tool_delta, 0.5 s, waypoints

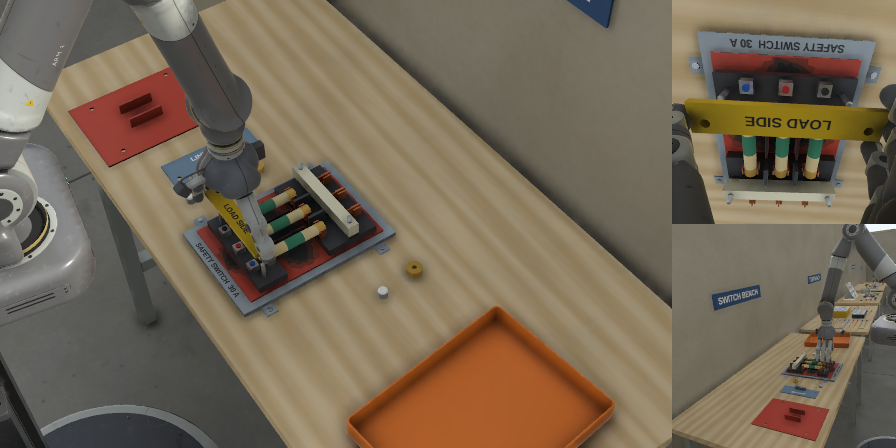R -220 1320 1167, 0 100 1, -56 -1 83, 152, tips 0 -98 173, 30 94 175, 0 103 171, -30 94 175. Base. Camera 2293, -3 75 66, 100 4 0

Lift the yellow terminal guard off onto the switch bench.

R421537482500500500500t500508504i500500500m500486507r500500500 B500500500
